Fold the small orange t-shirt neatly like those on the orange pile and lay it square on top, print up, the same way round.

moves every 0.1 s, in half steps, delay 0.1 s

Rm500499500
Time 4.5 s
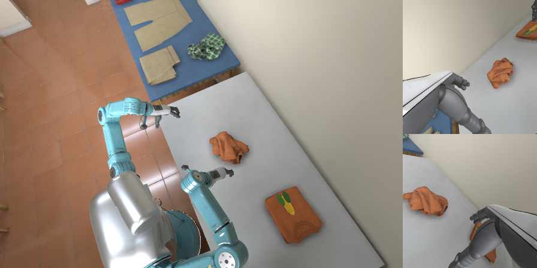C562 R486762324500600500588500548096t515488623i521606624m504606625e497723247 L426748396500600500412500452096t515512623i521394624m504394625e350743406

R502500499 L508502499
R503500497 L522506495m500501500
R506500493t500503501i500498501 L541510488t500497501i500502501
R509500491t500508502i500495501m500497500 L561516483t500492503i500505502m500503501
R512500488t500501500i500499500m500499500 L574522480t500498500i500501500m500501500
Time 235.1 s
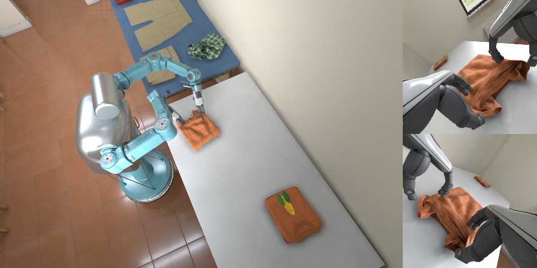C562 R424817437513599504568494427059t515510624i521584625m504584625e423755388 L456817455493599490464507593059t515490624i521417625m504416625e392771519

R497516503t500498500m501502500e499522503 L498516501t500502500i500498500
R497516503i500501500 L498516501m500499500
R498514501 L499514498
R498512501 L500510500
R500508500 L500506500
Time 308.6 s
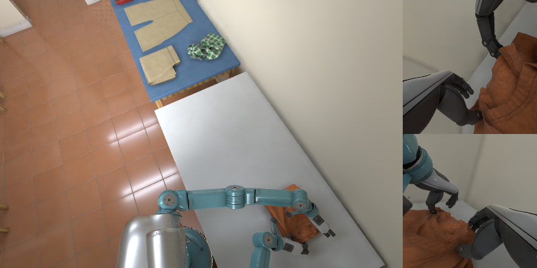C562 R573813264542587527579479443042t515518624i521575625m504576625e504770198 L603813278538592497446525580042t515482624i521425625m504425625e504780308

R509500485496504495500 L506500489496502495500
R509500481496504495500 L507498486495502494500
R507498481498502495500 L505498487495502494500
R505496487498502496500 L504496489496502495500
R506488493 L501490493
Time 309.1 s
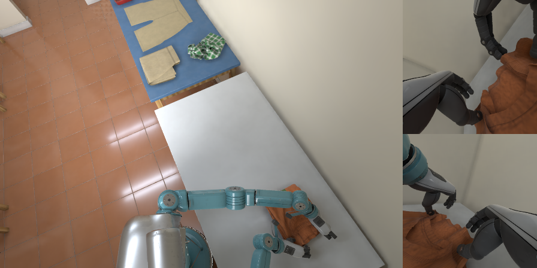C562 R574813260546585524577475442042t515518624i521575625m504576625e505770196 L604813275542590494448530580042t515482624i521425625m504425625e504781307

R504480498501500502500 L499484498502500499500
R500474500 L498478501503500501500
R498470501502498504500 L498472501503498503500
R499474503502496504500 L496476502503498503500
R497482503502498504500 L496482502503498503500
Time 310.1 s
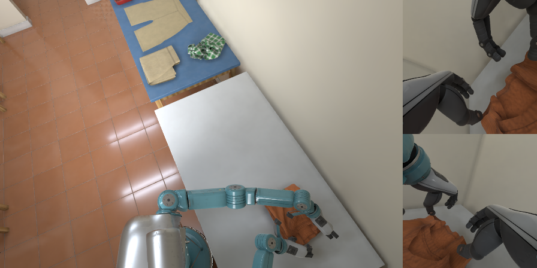C562 R574805261541587527580481443042t515518624i521575625m504576625e505765196 L602805276538593499446523581042t515482624i521425625m504425625e504777308

R489498525502496510500 L487496524509498511500
R487498525502498510500 L486498522508498512500
R487498525502498510500 L487496519507498510500
R491498519503498507500 L488498517506498508500
R495500513 L492500512505498506500
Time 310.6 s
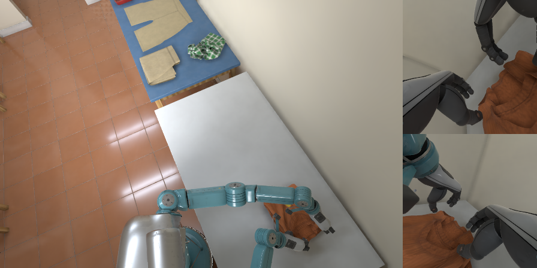C562 R570804268532590530582490444042t515518624i521575625m504576625e504764201 L599804282529596506442512581042t515482624i521425625m504425625e504774310

R496500506501500502500 L496500506
hold
hold
hold
R497498497498498501500 L498500501
R489494496496496502500 L496500500499500503500
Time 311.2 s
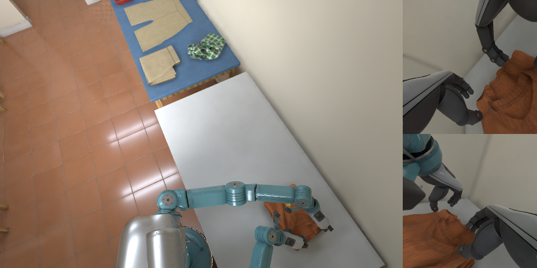C562 R569804270530590531583492444042t515518624i521575625m504576625e503764202 L597804284526596509441508581042t515482624i521425625m504425625e504773311

R482490495495494502500 L493500499499502503500
R478486490493494503500 L489498496499502503500t500499500
R471484489491492504500 L486500498498502505500
R467482491490490502500 L483500497499504507500t500498500
R465482490490490502500 L482498495499504507500t500499500i500501500m500501500
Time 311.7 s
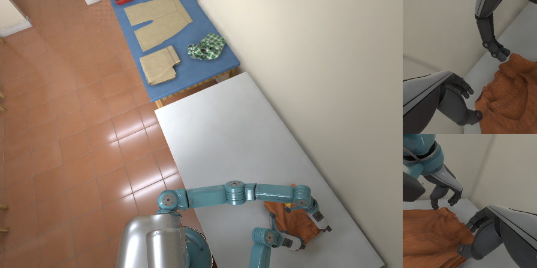C562 R564801268526593527586491450042t515518624i521575625m504576625e504761198 L595803283524597508442508581041t515481624i521425625m504425625e504774312

R465482490490492502500 L480498496497504508500i501500500m500500501
R465484490490492502500 L480500496497504508500i500501500m500501500
R464484492492492501500 L480502494497504508500
R464484492492492501500e501492488 L478504495498504510500
R464484492491492500500 L478506495499504512500
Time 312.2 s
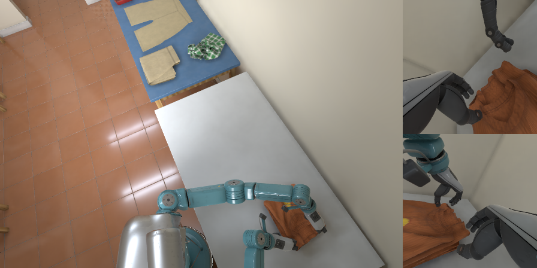C562 R554797265523595522590488458042t515518624i521575625m504576625e505757194 L590803282517598505445505583040t515480624i521426625m504426625e504776314

R462486493491492500500 L477510493499504512500t500499500i500501500m500501500
R462486493491494500500e498476490 L474512492497504512500
R467486495493494499500e496466495 L475512494496504511500
R472488495495496498500e496470495 L480512494498504510500
R477492497496496500500 L484510494499504507500
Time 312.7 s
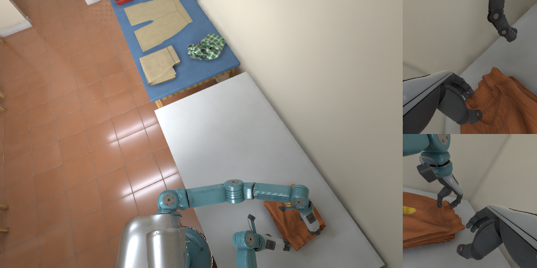C562 R545793263523596516592484465042t515518624i521575625m504576625e505752191 L583806280507600502448502585038t515480624i521427625m504427625e503778315

R484496498 L489508496500504504500
R491498500 L495504498499502503500
hold
L500500500
hold
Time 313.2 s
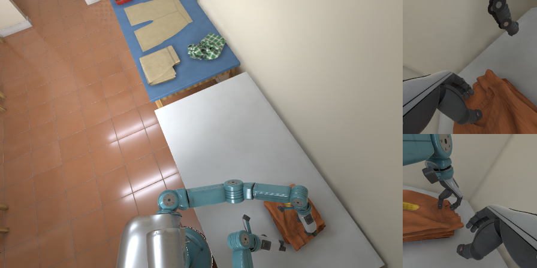C562 R541791262523596514593483467042t515518624i521575625m504576625e504749191 L580808279503600501450500586038t515480624i521427625m504427625e503779315

hold
L500502500
L500504500
L500508500
L500510500
L498512501
L499512503
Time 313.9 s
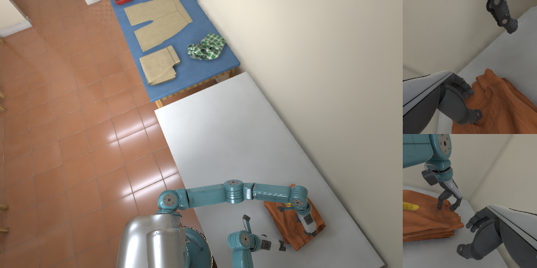C562 R541791263523596514593483467042t515518624i521575625m504576625e504749191 L580809279503600501450500586038t515480624i521427625m504427625e503780315

L501512502
L500512500
L497512499
L498512501
L500512500
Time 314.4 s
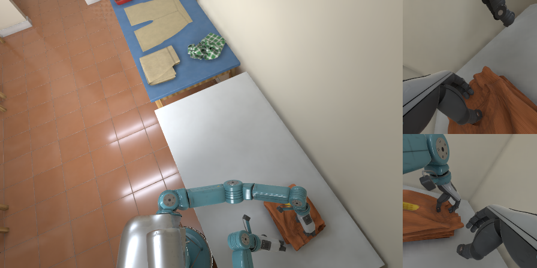C562 R541791263523596514593483467042t515518624i521575625m504576625e504749191 L580812279503600501450500586038t515480624i521427625m504427625e502782315

L500512500
L500508500
L500506500
hold
hold
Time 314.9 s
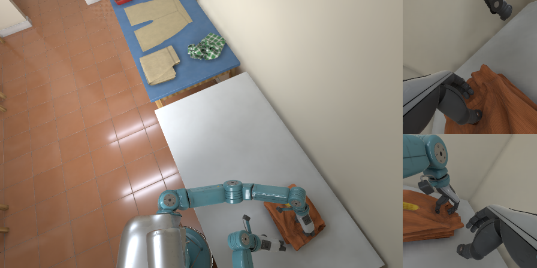C562 R541791263523596514593483467042t515518624i521575625m504576625e504749191 L580815280503600501449500586038t515480624i521427625m504427625e502784315

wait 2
L500502500
L500504500
hold
Lt500498500i500502500m500503500
L499500503t501494499i500503499m500502499
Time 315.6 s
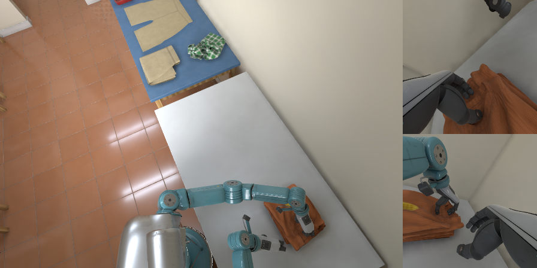C562 R541791263523596514593483467042t515518624i521575625m504576625e504749191 L580816279503600501450500586038t515480624i521427625m504427625e502784315

L498500505t501482496i500511498m500506499
L496500506t503470490i500519495m500510497
L497500503t503467486i499522493m500512496
L497500503t503476489i499518493m500511496
L497500503t502486495i499512496m500508498
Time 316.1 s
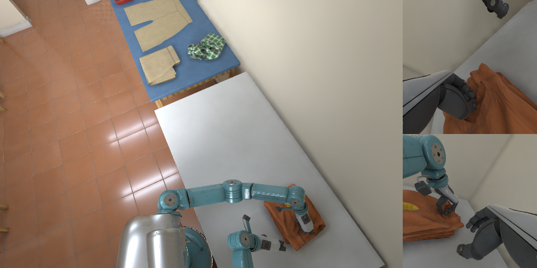C562 R541791263523596514593483467042t515518624i521575625m504576625e504749191 L579816281503600501449500586000t517453617i521444621m504438622e501785316

L496502506t502489496
L496502506t503489495i500515494m500504500
L496500506t503486493i500518492m501506499
L496500506i500519492
L496500506t504485492m500505499
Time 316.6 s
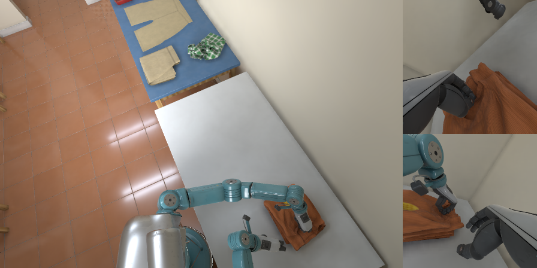C562 R541791263523596514593483467042t515518624i521575625m504576625e504749191 L578816282503600501450500586000t515449617i519443623m504446621e501786318

L498500505t504484492i503520492m500506499
L498500505t504483491i503521491m500506498
L497500503t504482491
Lt504481490i503522490m501506497
hold
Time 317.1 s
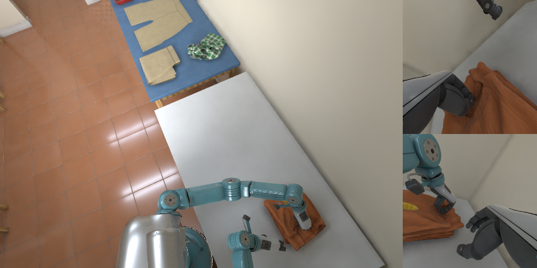C562 R541791263523596514593483467042t515518624i521575625m504576625e504749191 L578816283503600501449500586000t515449618i517443624m504448622e500787319

Lt504481489i501523489m500507497
Lt504481489
Li497521490m500507497
Lt500510506i499501501m500498503
Lm500499503
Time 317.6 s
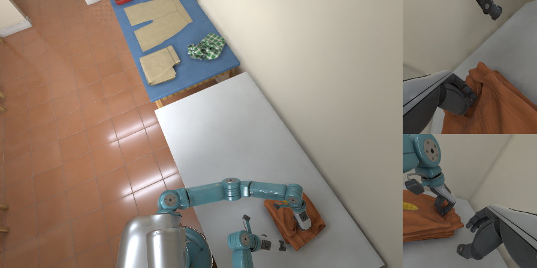C562 R541791263523596514593483467042t515518624i521575625m504576625e504749191 L578816283503600501449500586000t515448618i521445625m504450622e500787319

Lt500508505i500504500m500500503
Lt499503503i500507499m500503501
Lt500499501m500504500
Lt500497500i500506499m500504500
Lt500496500i500506499
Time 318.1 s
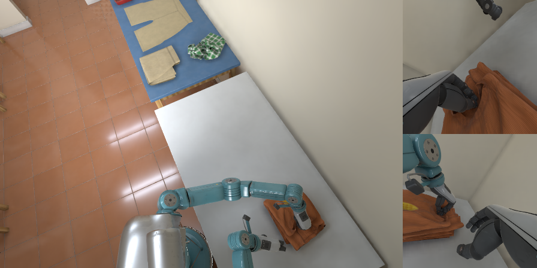C562 R541791263523596514593483467042t515518624i521575625m504576625e504749191 L578816283503600501450500586000t515457625i522447626m504451626e500787319

Lt500494498i499506498m501502499
Rt500501500i500499500m500499500 Lt502483493i498513495m501507496
Rt500504500i500498500 L501498497t501487494i498510496m501504497
R503500501t500501500i500499500 L503494497t501493497i499506497m500501498
R506500504t500501500i500499500 L505488491t500506500i500495500m500492501
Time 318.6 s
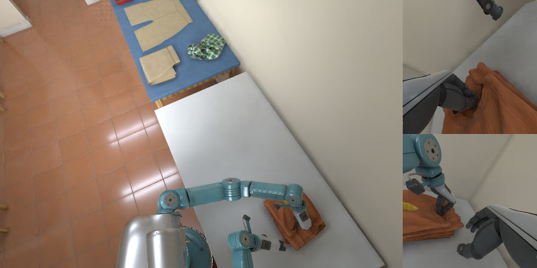C562 R541791263523596514593483467039t515520624i521574625m504575625e504749191 L578815283503600501450500586000t515455624i522448626m504453625e500786319

R509500505t500511498i500493498m500496499 L508482488t500508500i500494500m500496500
R512502508503502501500t500503500i500496500m500497500 L510478484498498496500i500497499m500493500
R518506510506506499500t500503500i500496500m500496500 L514474483499498492500i499498500m500496500
R521510512506506499500t500501501i500498501m500496501 L513474490499498492500t500505500i500497500m500493500
R522512514506506499500i500496500m500496500 L510478498500496491500t500501500i500499500m500497500
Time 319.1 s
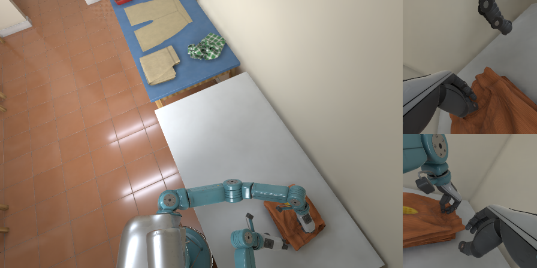C562 R544792265523596516592484464030t515525624i521569625m504571625e504750192 L581810279507600501449503586004t515463624i521443625m504444625e502783316

R523514516506506499500t500503500i500496500m500495500 L512482508500496491500t500503500i500497500m500496500
R523516516506508499500t500504500i500495500m500495500 L513484514500496491500t500501500i500499500m500499500
R523518518508508499500i500496500m500495500 L517486519500496491500m500499500
R523520518507508497500t500504500i500495500m500495500 L518488520500494491500t501499500i500501500m500501500
R525520517505506498500t499503500i500495500m500495500 L518490520500494491500
